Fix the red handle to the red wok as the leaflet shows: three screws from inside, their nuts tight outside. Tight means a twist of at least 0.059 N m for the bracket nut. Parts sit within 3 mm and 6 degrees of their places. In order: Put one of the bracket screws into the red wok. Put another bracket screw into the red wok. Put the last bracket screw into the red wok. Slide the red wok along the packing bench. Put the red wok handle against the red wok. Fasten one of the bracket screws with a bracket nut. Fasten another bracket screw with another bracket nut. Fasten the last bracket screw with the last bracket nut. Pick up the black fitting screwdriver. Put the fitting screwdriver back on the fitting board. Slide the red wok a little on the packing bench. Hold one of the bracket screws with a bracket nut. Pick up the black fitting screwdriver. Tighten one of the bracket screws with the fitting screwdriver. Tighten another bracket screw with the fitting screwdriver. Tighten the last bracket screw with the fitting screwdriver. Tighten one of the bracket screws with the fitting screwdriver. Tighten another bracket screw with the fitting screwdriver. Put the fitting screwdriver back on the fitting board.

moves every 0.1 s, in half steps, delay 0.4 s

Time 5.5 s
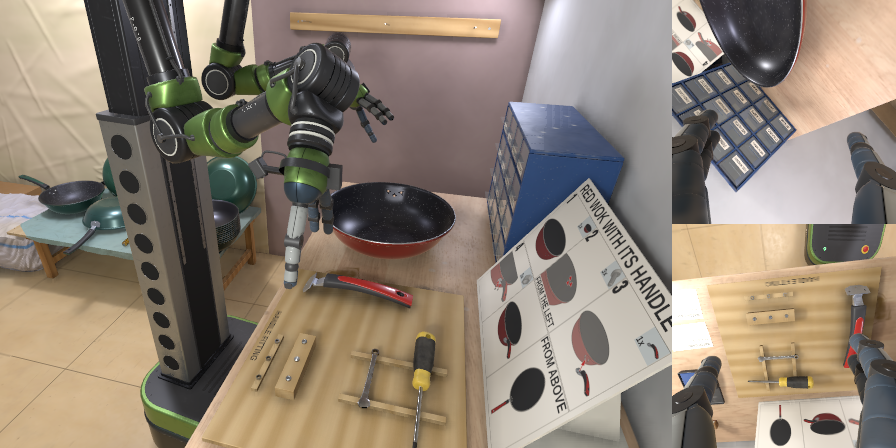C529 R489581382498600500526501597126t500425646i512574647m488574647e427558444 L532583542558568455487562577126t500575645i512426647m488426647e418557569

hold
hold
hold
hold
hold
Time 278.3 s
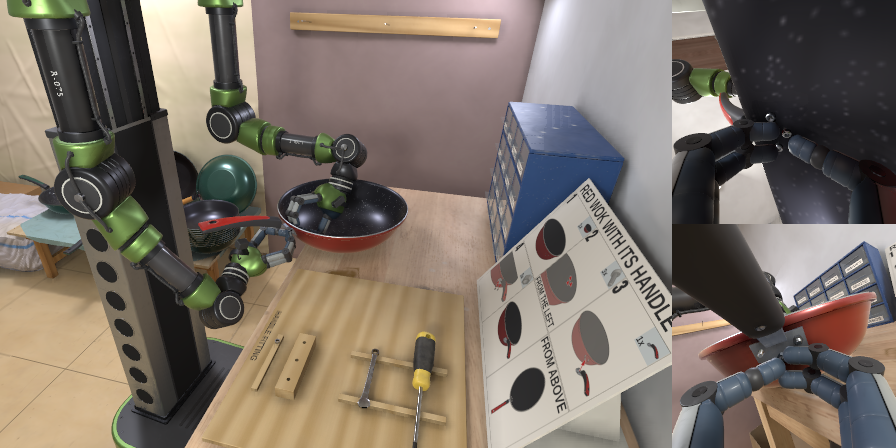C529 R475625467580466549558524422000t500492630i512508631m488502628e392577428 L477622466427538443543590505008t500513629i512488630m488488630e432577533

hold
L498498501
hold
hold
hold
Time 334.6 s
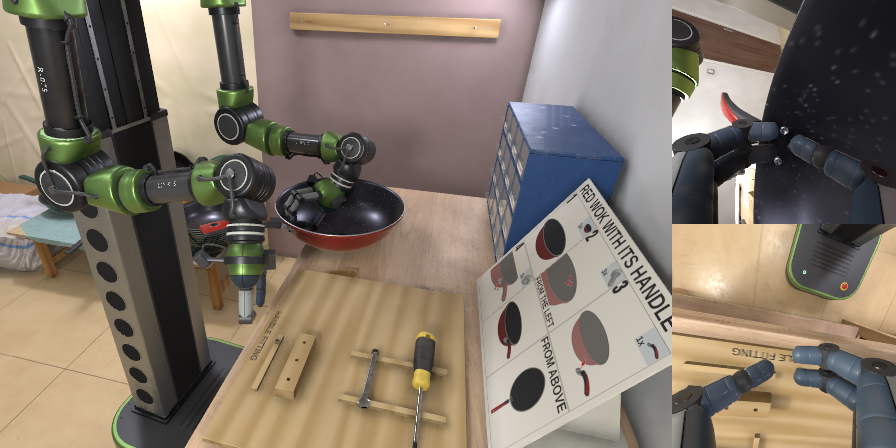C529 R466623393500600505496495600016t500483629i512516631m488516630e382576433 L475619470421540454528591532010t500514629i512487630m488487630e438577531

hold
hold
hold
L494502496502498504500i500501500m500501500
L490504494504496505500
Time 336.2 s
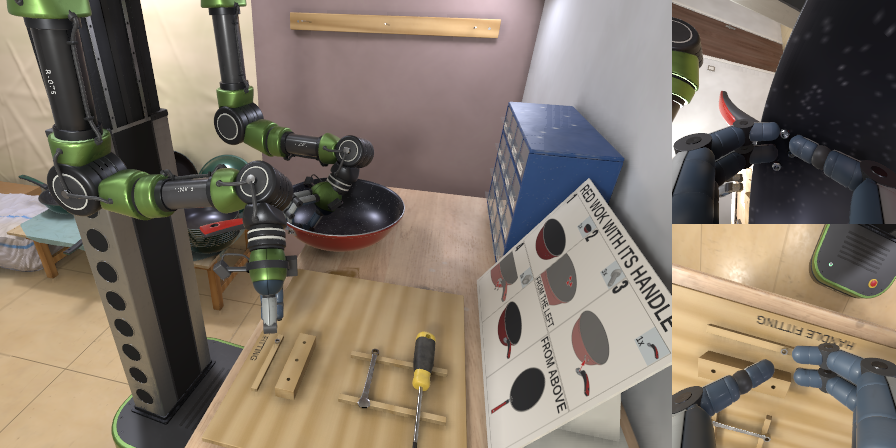C529 R474624387501600494489506599016t500483629i512516631m488516630e388577430 L473620469421540453525591534009t500513629i512488630m488488630e437577531

hold
Lt500496499i500505498m500502500
Lt500498500i500504499m500500501
Lt500500501i500503499m500498502
hold
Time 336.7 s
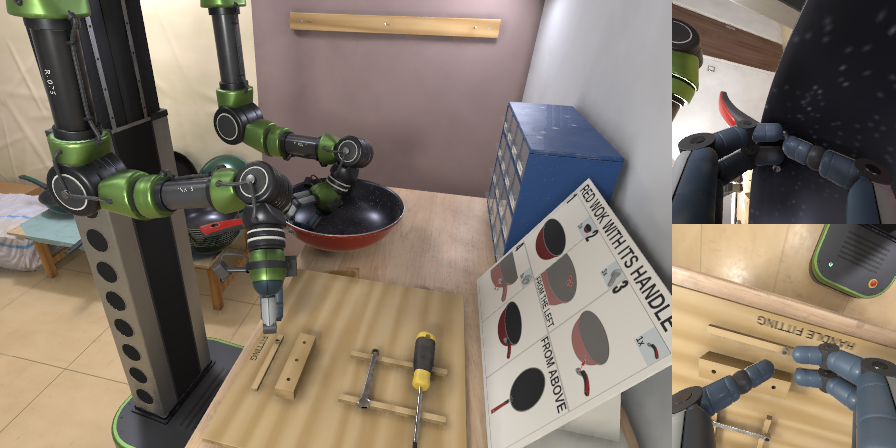C529 R473624387501600494489506599016t500483629i512516631m488516630e388577430 L473620468421540453525591534000t500508626i512491629m488494628e437577531

Lt500499500m500499501
Li500503499
hold
hold
R498514501500510500500 Lt500498499i500504498m500502499
R498528501500520500500 Lt500497499i500505498
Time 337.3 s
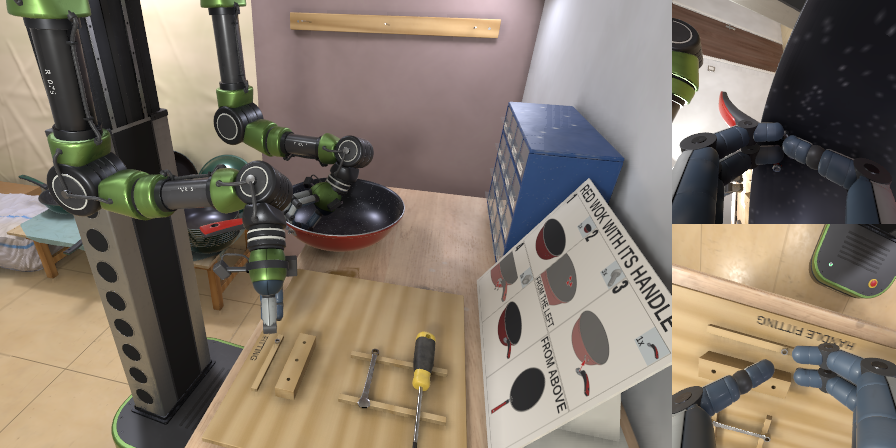C529 R473624387501600494489506599016t500483629i512516631m488516630e388577430 L473620469421540453525591534000t500508627i512491630m488493629e437577531

R498538501500526500500 Lt500498499i500504498
R497540499500524500500 Lt500497499i500505498
R497536499500518500500 Lt500496498i500506497m500501499
R497528499 Lt500499499i500504498m500499500
R498518501 Lm500499501
Lt500499500
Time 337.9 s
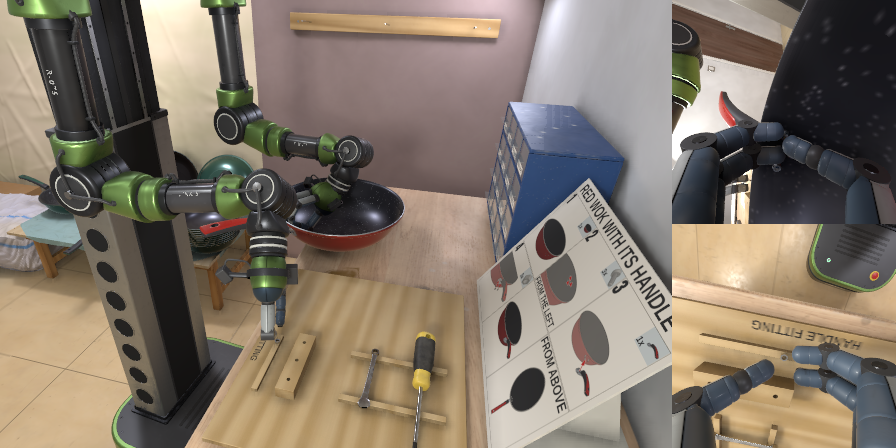C529 R474628387500600494499506600016t500483629i512516631m488516630e389577430 L473620469421540453525591534000t500508627i512491630m488495629e437577531

hold
hold
hold
hold
hold
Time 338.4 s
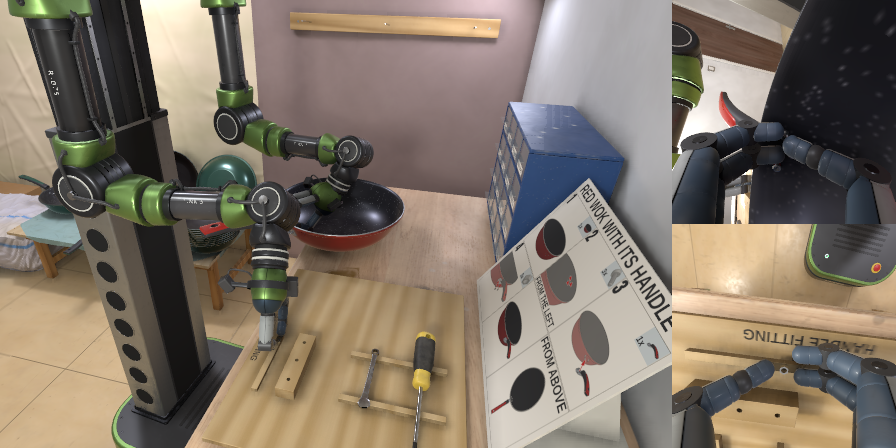C529 R473633387500600494505506600016t500483629i512516631m488516630e391577430 L473620469421540453525591534000t500508628i512491630m488494629e437577531

hold
hold
hold
R500500500
R500502500
hold
Rm500500501
hold
Rt500500501m500501501
R497500499
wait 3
R498498501t500505500i500495500m500495500
R498496501
hold
Rt500502499i500498499m500499499
Rt500504498i500497499m500497499
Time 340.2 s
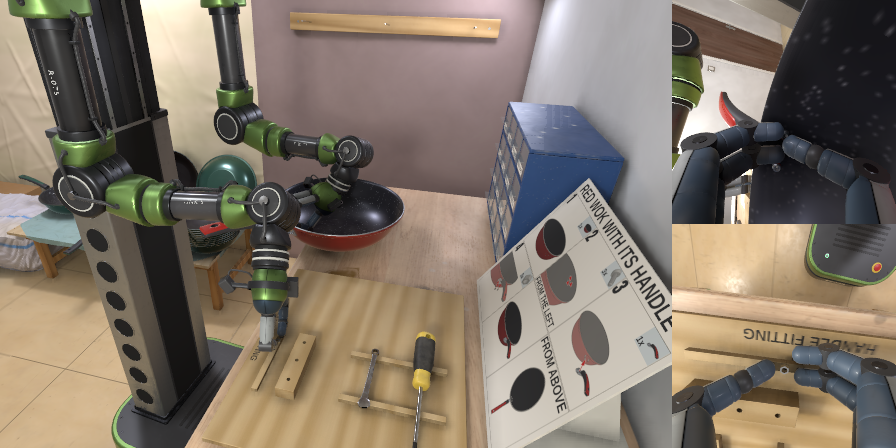C529 R474633387500600494505506600015t500483629i512516631m488516630e391577430 L473620469421540453525591534000t500507628i512491630m488494629e437577531

Rt500505500i500495500m500495500
Rm500496501
Rt500503501i500496500m500496500
Rt500499500i500500499m500501500
Rt500502498i500499499m500498498
hold
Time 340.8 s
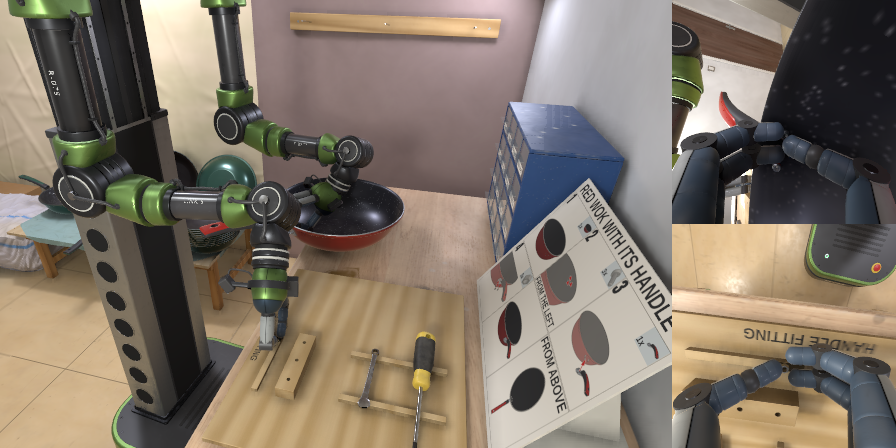C529 R474633387500600494505506600002t500491628i512509630m488510630e391577430 L473620469421540453525591534000t500507628i512491630m488494629e437577531

R498498501t500503498i500498499m500497499
R498494501
R498490501
R498488501t500503499
R498484501m500496498
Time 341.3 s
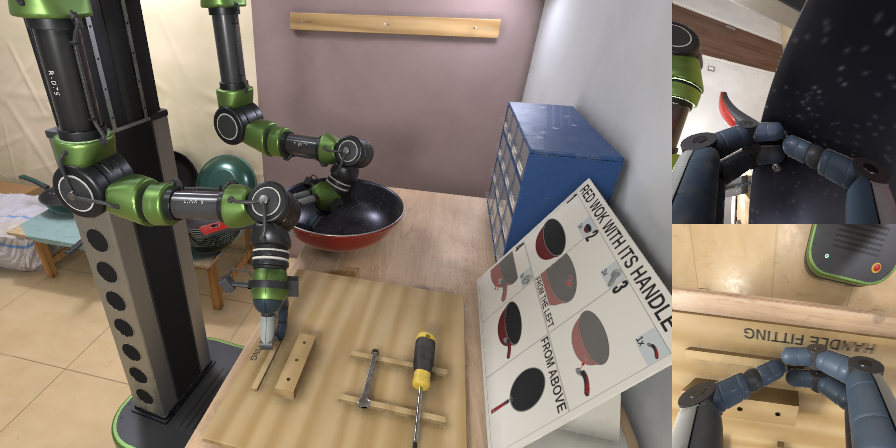C529 R474633387500600494505506600000t500492629i512506630m488508630e391577430 L473620469421540453525591534000t500507628i512491630m488494629e437577531

R498482501
R498482501
hold
hold
hold
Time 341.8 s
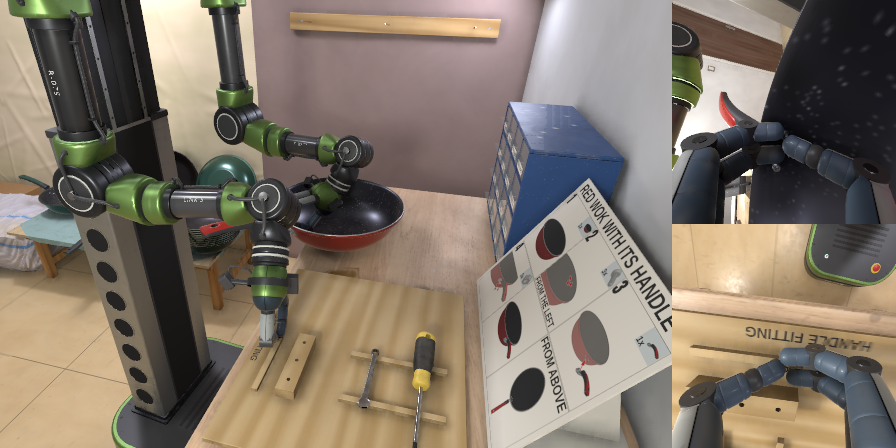C529 R474631387500600494505506600000t500493629i512505629m488509631e391577430 L473620469421540453525591534000t500507628i512491630m488494629e437577531

hold
R498484501
R498468501
R498454501
R499452503
R507458510502498495500
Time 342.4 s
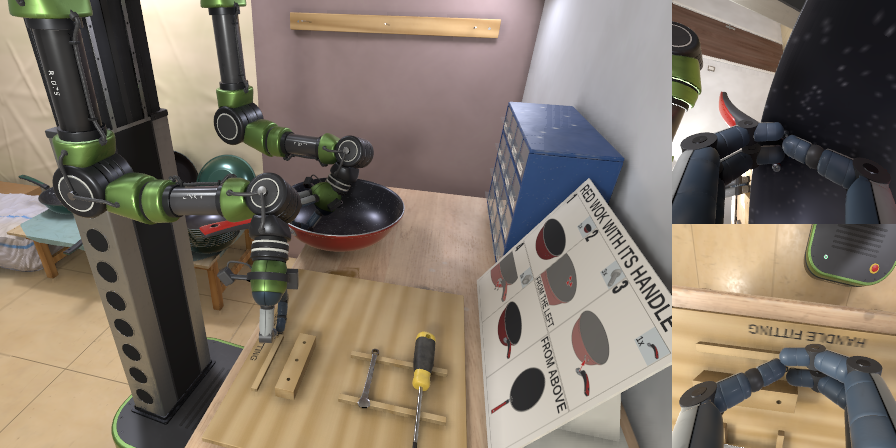C529 R474629387500600494505506600000t500493629i512505629m488509631e391577430 L473620469421540453525591534000t500507628i512491630m488494629e437577531

R519466522506496490500
R536468538509492482500
R554464552513488476500
R565460562514484469500
R573456569517482465500
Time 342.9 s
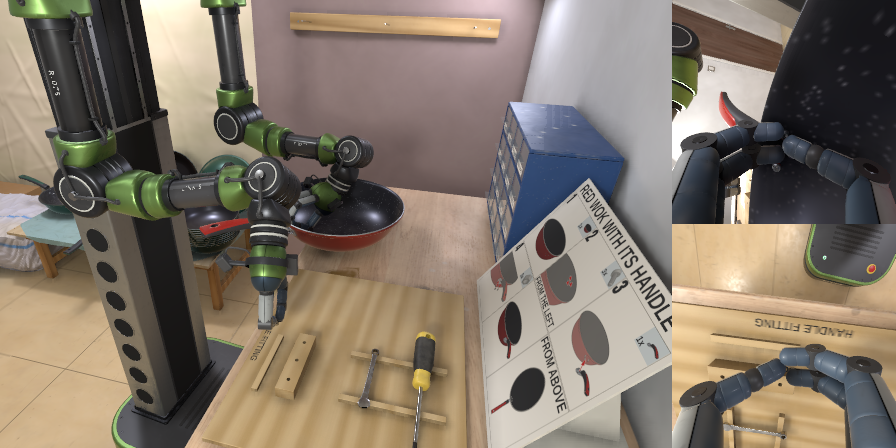C529 R474622387500600494505506600000t500493629i512505629m488509631e391577429 L473620469421540453525591534000t500507628i512491630m488494629e437577531

R578456574519480462500
R582456574519480462500
R583458575521480461500
R585460575521480461500
R583460575521480461500
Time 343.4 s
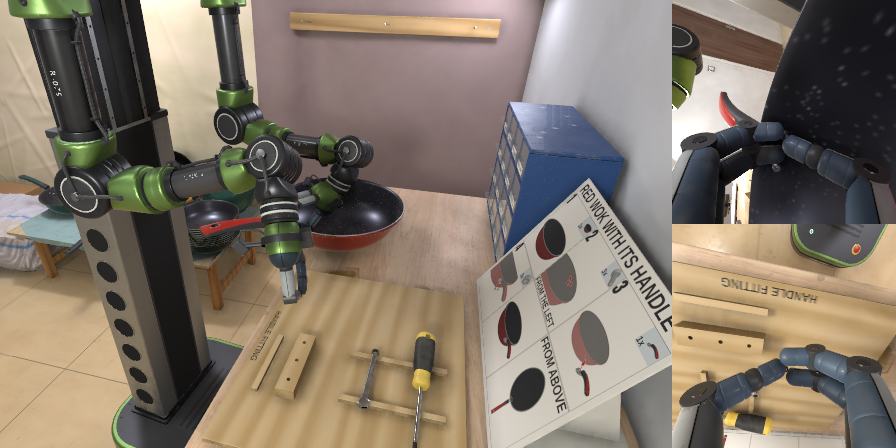C529 R485614398517598503497497600000t500493629i512505629m488509631e392577429 L473620469421540453525591534000t500507628i512491630m488494629e437577531

R585462575521480461500
R584462577523480460500
R584464577523480460500
R582464578525480459500
R582464578527480458500
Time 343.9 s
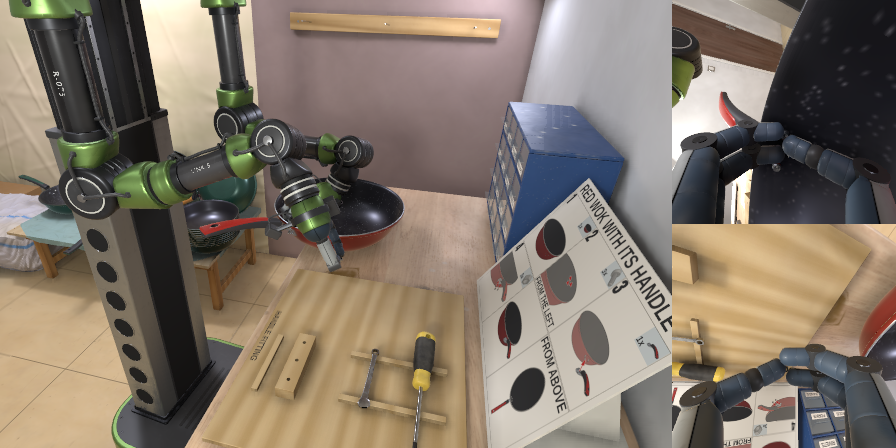C529 R503606413541589520481487597000t500493629i512505629m488509631e394577428 L473620469421540453525591534000t500507628i512491630m488494629e437577531

R580466579529482459500
R578466580531484458500
R578464583533484458500
R576464583535484457500
R571464583536486456500
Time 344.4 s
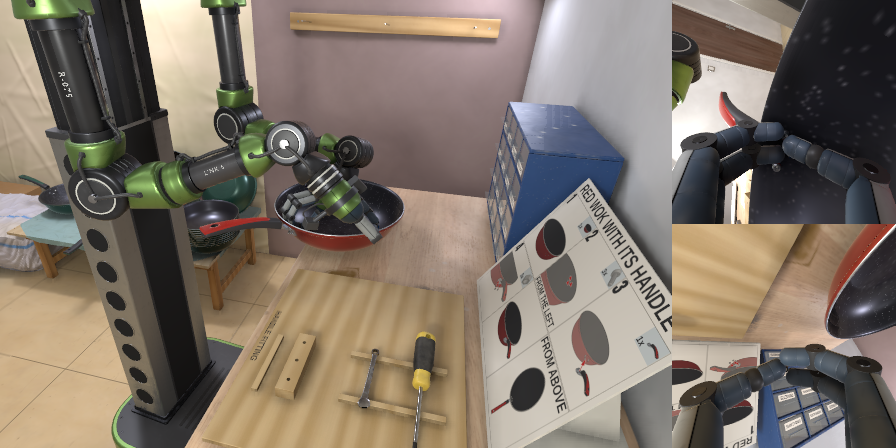C529 R521598429558571540463479590000t500493629i512505629m488509631e398577428 L473620469421540453525591534000t500507628i512491630m488494629e437577531

R569464584536488456500t500502499m500495497
R565464580535490457500
R560464573531490458500
R549468561523492465500
R539474548515494471500
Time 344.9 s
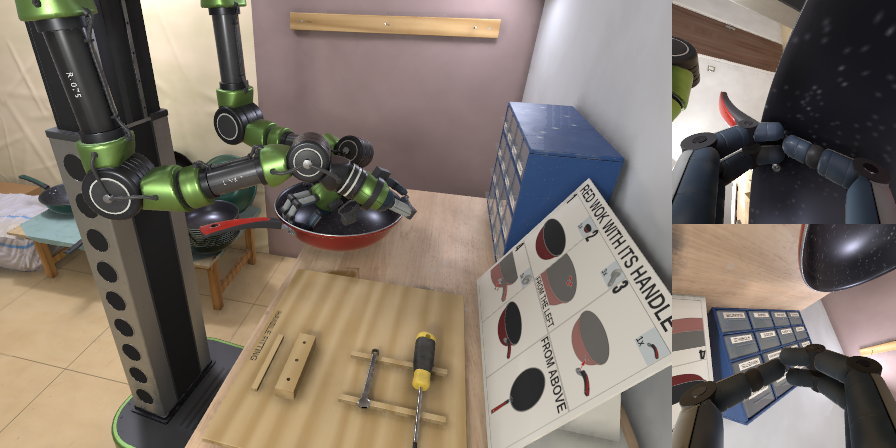C529 R538590446569540560446473580000t500493629i512505629m488509631e404577428 L473620469421540453525591534000t500507628i512491630m488494629e437577531

R521484530508496480500
hold
hold
R498498501
hold
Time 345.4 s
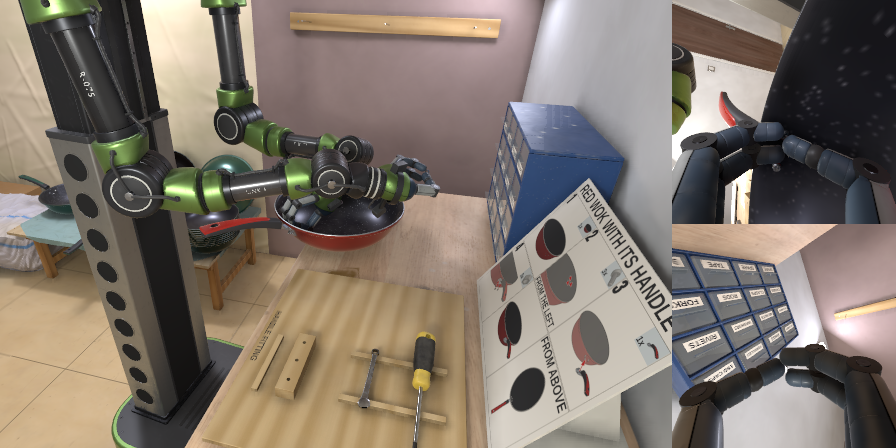C529 R550583461571509570434475571000t500492630i512505629m488508630e412576429 L473620469421540453525591534000t500507628i512491630m488494629e437577531

hold
R498496501
R500482500500500491500
R500458500502502477500
R499428498503502461500
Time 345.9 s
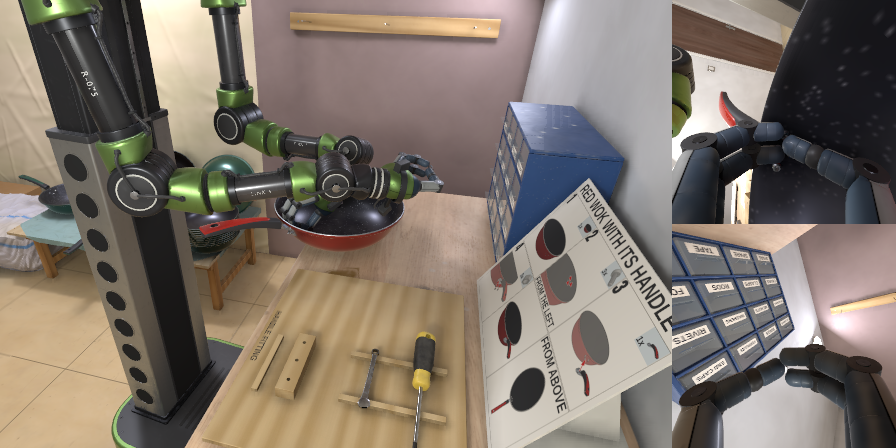C529 R551582463571504571432477569000t500492630i512505629m488508630e413576429 L473620469421540453525591534000t500507628i512491630m488494629e437577531

R492402497505504446500
R481384493505504437500
R471382492505504433500
R464392491505504437500
R465414492506504448500
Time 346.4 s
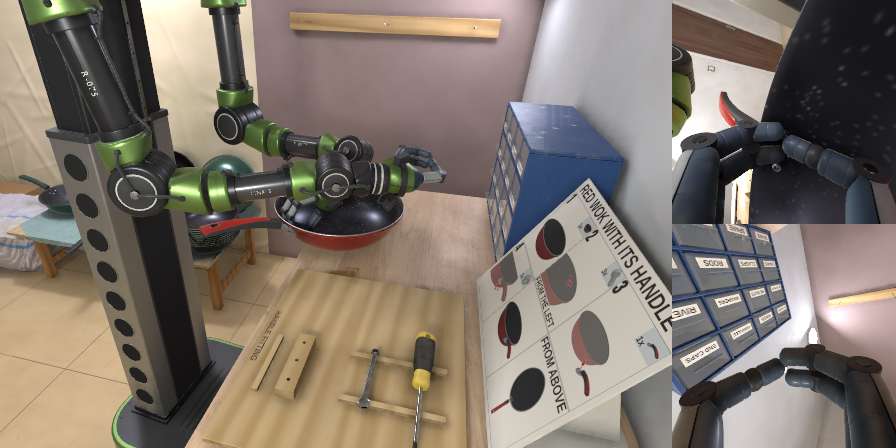C529 R552575463571494570430485570000t500492630i512505629m488508630e413576429 L473620469421540453525591534000t500507628i512491630m488494629e437577531

R473442495505502464500t500503498m500497499
hold
hold
hold
R497498499
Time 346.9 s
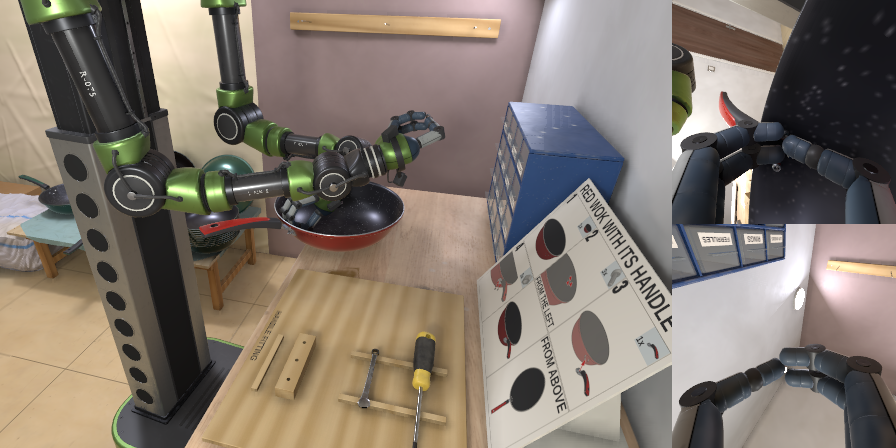C529 R546553461564464568431512572000t500492630i512505629m488508630e412576429 L473620469421540453525591534000t500507628i512491630m488494629e437577531

hold
hold
R487494504501500497500
R471486509501500493500
R449474514504500485500
R426462511505500478500
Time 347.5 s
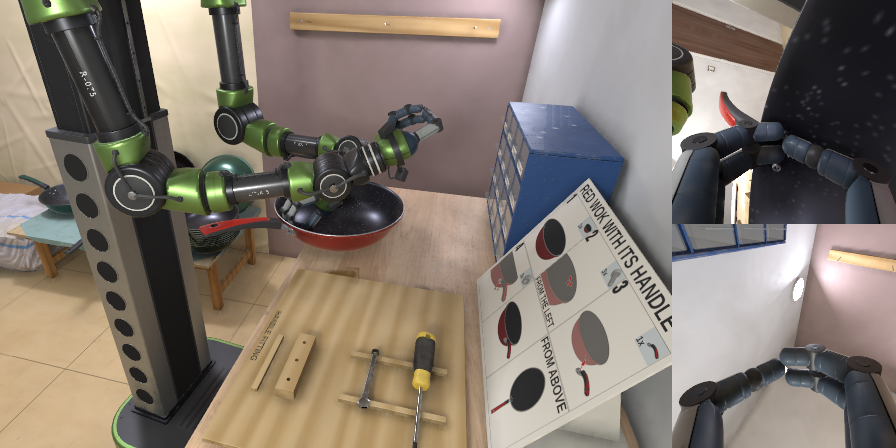C529 R545550461562460567432515572000t500492630i512505629m488508630e412576429 L473620469421540453525591534000t500507628i512491630m488494629e437577531

R408454502508504476500
R395448489511506477500
R388446479515508484500
R382446472518506491500
R379450485520498499500
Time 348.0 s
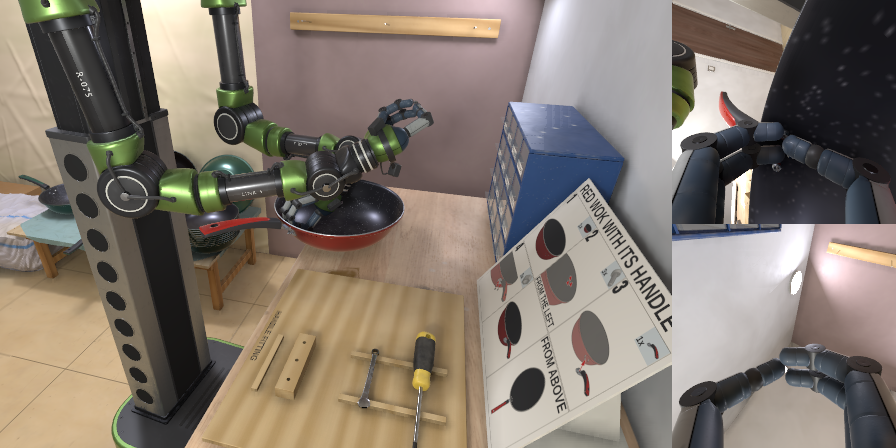C529 R540548462560456567433517572000t500492630i512505629m488508631e408577429 L473620469421539453525591534000t500507628i512491630m488494629e437577531

R376458504520488508500
R378466528517480512500
R381476548514472515500
R386486564510466515500
R391494573508464516500
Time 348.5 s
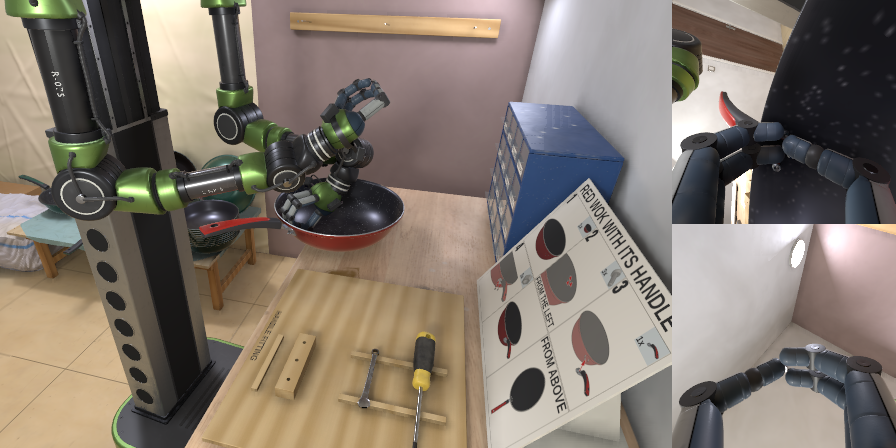C529 R517537459557443559438517576000t500492630i512505629m488508631e388577426 L473620469421539453525591534000t500507628i512491630m488494629e437577531

R393502578505462515500
R394506580502462514500
R395514582500460513500
R394520580500460513500
R393528578500460513500
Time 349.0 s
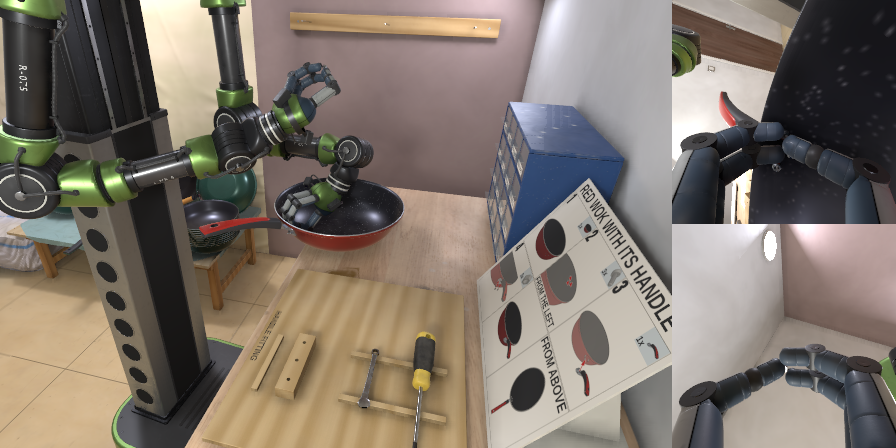C529 R495532466553443563426504567000t500492630i512505629m488508631e368572419 L473620469421539453525591534000t500507628i512491630m488494629e437577531

R393536574498460514500
R394544566498462514500
R396554561498462514500
R399568553499464516500
R405580546498466519500
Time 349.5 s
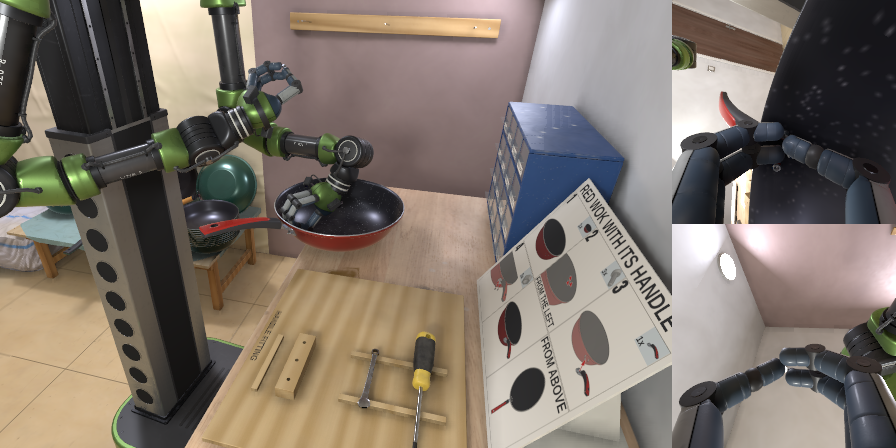C529 R472536484540447575410493543000t500492630i512505629m488508631e360566405 L473620469421540453525591534000t500507628i512491630m488494629e437577531

R417594535499472521500
R430606525500478522500
R448616512502486523500
R466624499502494523500
R487628486503502525500
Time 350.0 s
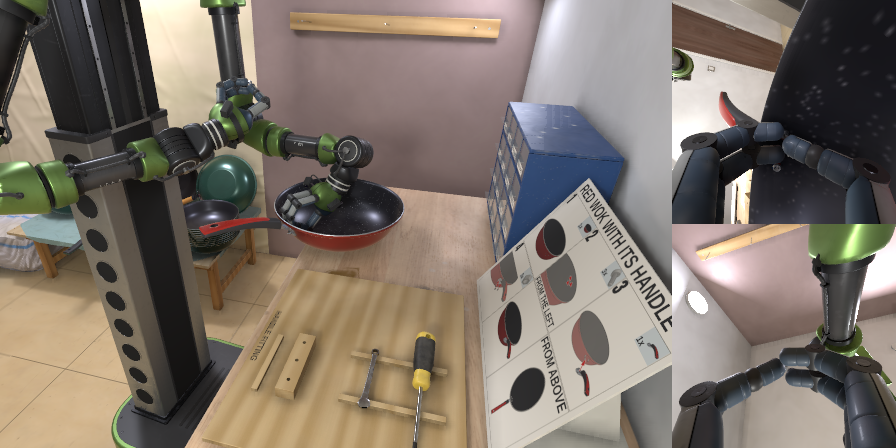C529 R453545494527451583404484521000t500492630i512505629m488508631e362561389 L473620468421540453525591534000t500507628i512491630m488494629e437577531

R503628479502508523500
R517624470504514522500
R526622463503520521500
R535618457502524519500
R539614452502528514500
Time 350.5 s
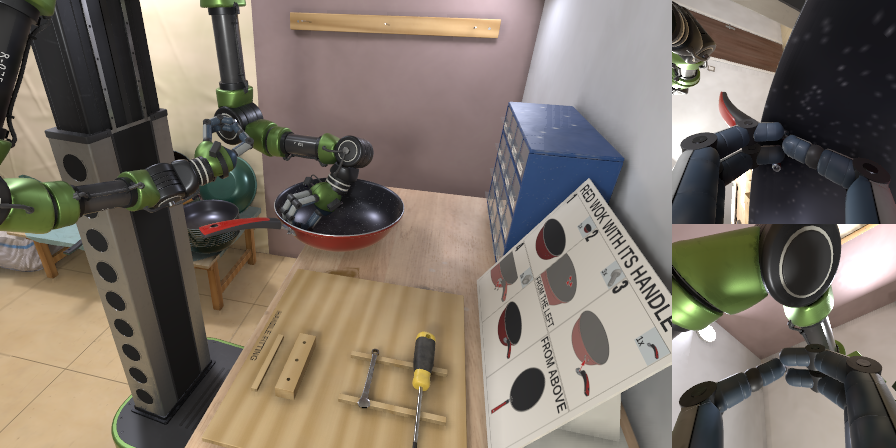C529 R442571497525454585406466510000t500492630i512505629m488508631e372560381 L473620468421540453525591534000t500507628i512491630m488494629e437577531

R543610446502532513500
R546606440501534511500
R548600435501536511500
R548596430502538508500 Li500505497m500501500
R548588428501540506500
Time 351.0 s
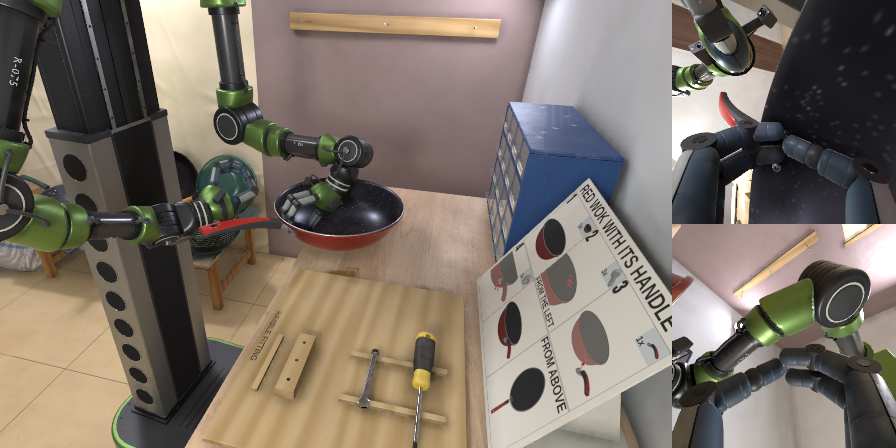C529 R447595489542456579414453520000t500492630i512505629m488508631e376564385 L473620468421540453525591534000t500507628i512491630m488494629e437577531

R545580427500540504500
R538564435500534504500
R529550446501528502500
R524530466501520502500
R521512488
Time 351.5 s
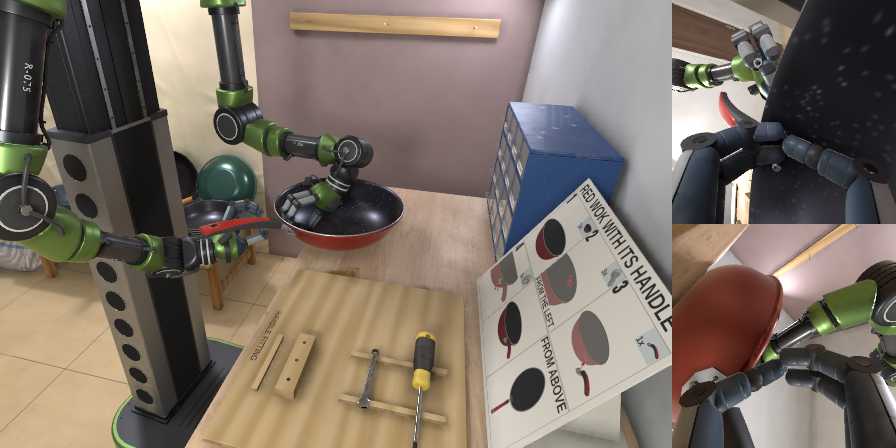C529 R457616476563458566424448540000t500492630i512505629m488508631e378569394 L473620468421540453525591534000t500507628i512491630m488494629e437577531

R520496504t500504497m500497499
R519490511
R514490511
hold
hold
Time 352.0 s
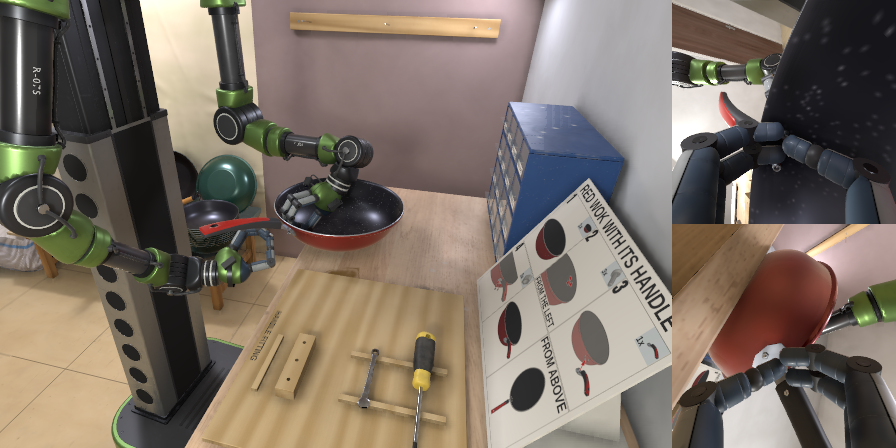C529 R464626466574459553433447552000t500492630i512505629m488508631e379572402 L473620468421540453525591534000t500507628i512491630m488495629e437577531

hold
R504496503500498500500
R507492505500496500500
R511490508
R511490508498496501500t500502499m500495497
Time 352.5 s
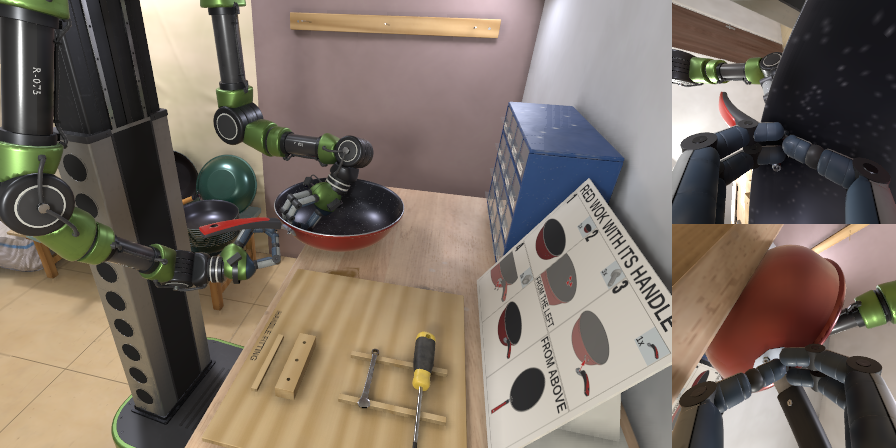C529 R467624467575460552434446553000t500493629i512505629m488509632e378572404 L473620468421540453525591534000t500507628i512491630m488495629e437577531

R507492505498496501500
R504496503
hold
hold
hold
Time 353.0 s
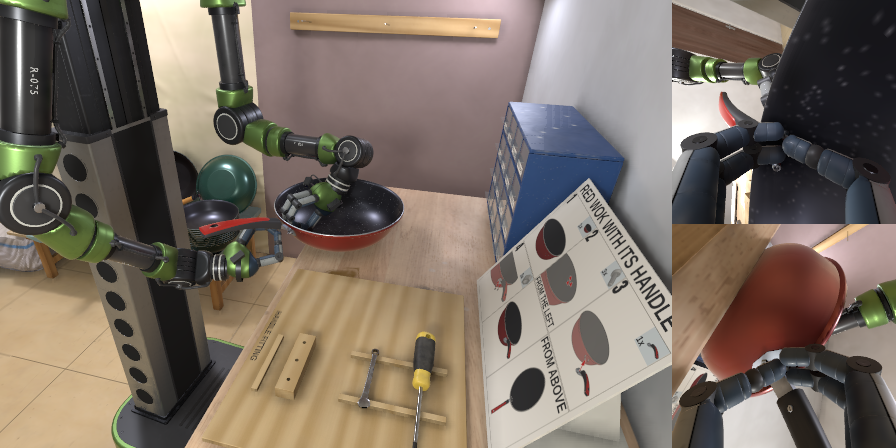C529 R469623468574460554433446552000t500493629i512505629m488509632e377572405 L473620468421540453525591534000t500507628i512491630m488495629e437577531

R498498501
hold
R498498501
hold
hold
R501498502
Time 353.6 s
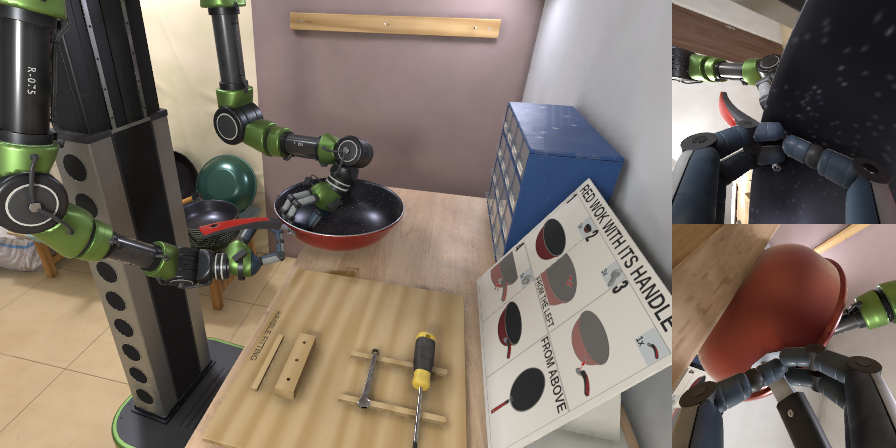C529 R469623468574460555433446551000t500493629i512505629m488509631e376572405 L473620468421540453525591534000t500507628i512491630m488495629e437577531

R502496504
R504496505
hold
R502498504
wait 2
R501498502
hold
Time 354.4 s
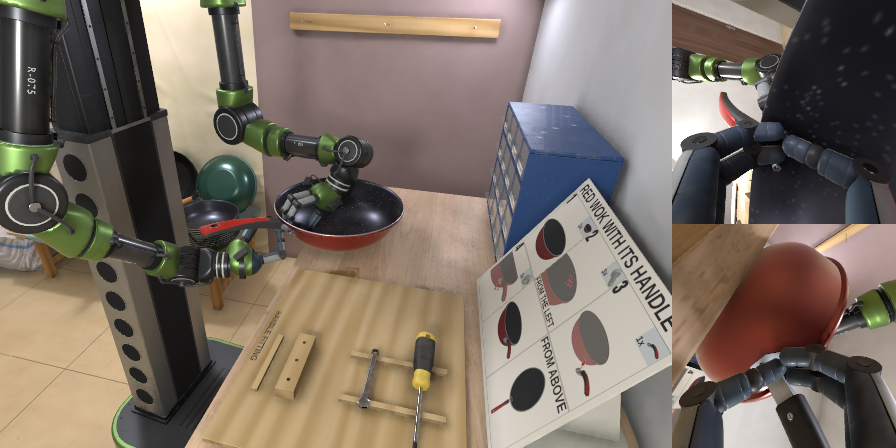C529 R470622469574460555433446551000t500493629i512505629m488509631e376572405 L473620468421540453525591534000t500507628i512491630m488495629e437577531

R502498504
R503496505 Lt500498499i500506497
hold
R502498504
Rt500502500m500495496 Lt500497499m500501499
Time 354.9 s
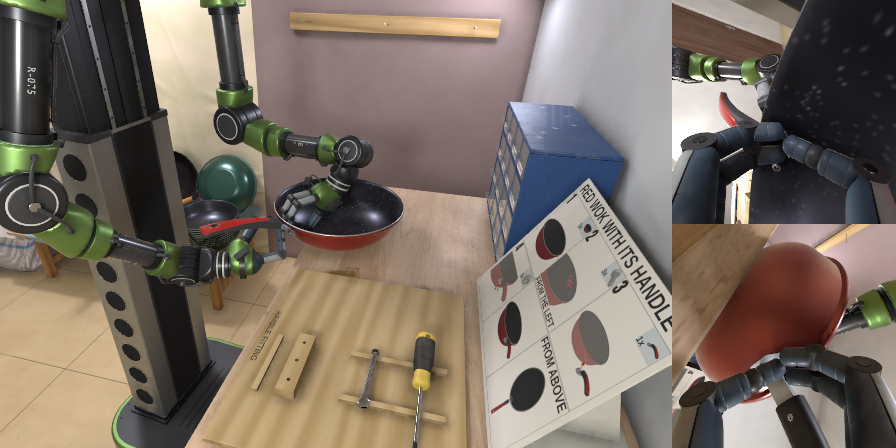C529 R470622469574460555433446551000t500493629i512505629m488509631e376572406 L473620468421540453525591534000t500508628i512491630m488495629e437577531

hold
Lt500496498i500507496m500502499
Lt500495497i500508496m500502499
Rt500504499i500498500m500493496 Lt500494497m500503499
Rt500506497i500497499m500492495 Li500509495
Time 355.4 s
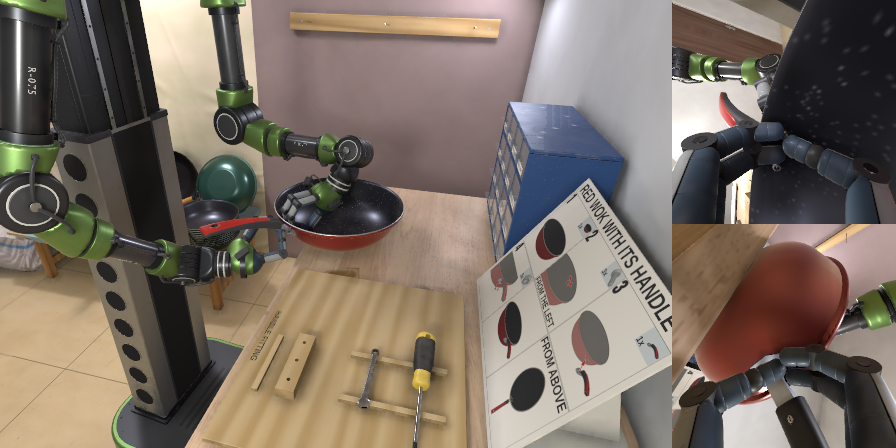C529 R470622469574460555433446551000t500493629i512505629m488509631e376572406 L473620469421540453525591534000t500508628i512491630m488495629e437577531

hold
Ri500497499m500491495
hold
hold
hold
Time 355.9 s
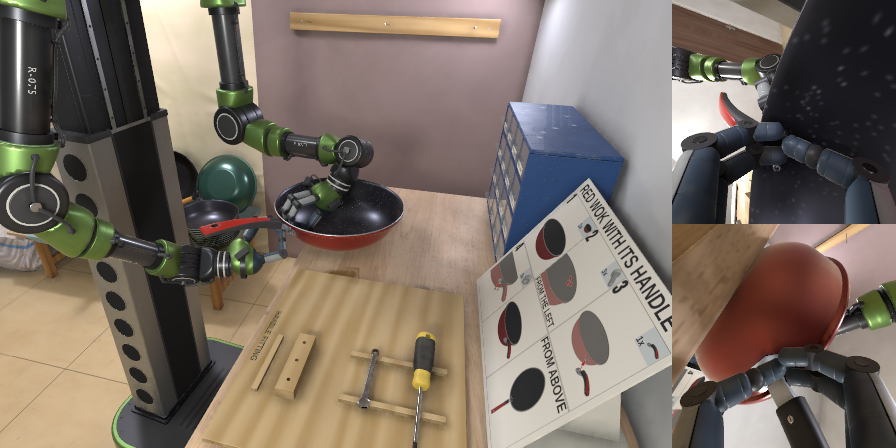C529 R470622469574460555433446551000t500493629i512503629m488509631e376572406 L473620469421540453525591534000t500507628i512491631m488497628e437577531

L498500501
L498498501
L499498503
hold
L501498502t500495498m500501500
Lt500498499i500507496m500499500
Lt500499500i500506497m500498501
hold
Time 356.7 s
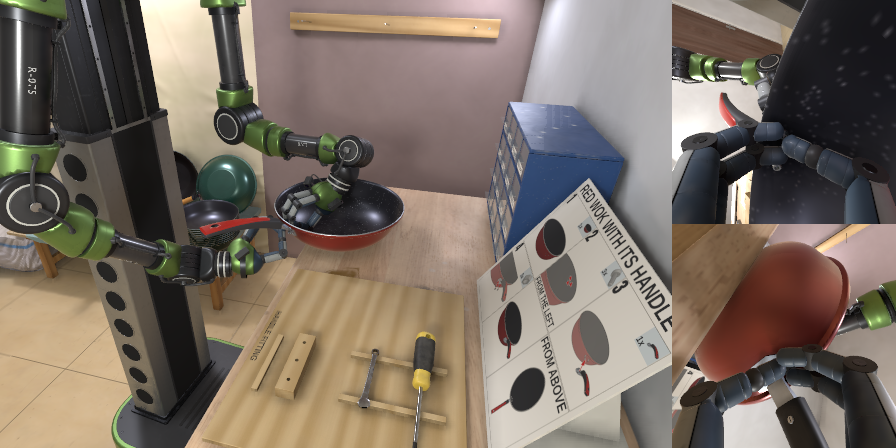C529 R471622469574460555433446551000t500493629i512502629m488509631e376572406 L473620469421540453525591534000t500507628i512491631m488497628e437577531

hold
Lt500498499
hold
L499498503
hold
